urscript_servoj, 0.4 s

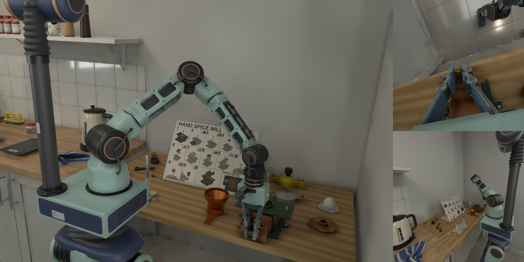R joints 26 55 -50 107 56 45 78, 237 -435 41, -3 -4 -100, 6 100 -4, 16. Torso joints 440. Base. Camera -745 -656 706, 87 39 -29, 42 -91 3
servoj([0.4468, 0.9556, -0.8653, 1.8709, 0.9791, 0.7789, 1.3564])
rq_move(226)
set_torso([0.440])
set_base([0.000, 0.000, 0.0000])

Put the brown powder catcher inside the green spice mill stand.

servoj([0.4382, 0.9595, -0.8615, 1.8582, 0.9735, 0.7774, 1.3546])
rq_move(255)
set_base([0.000, 0.000, 0.0003])
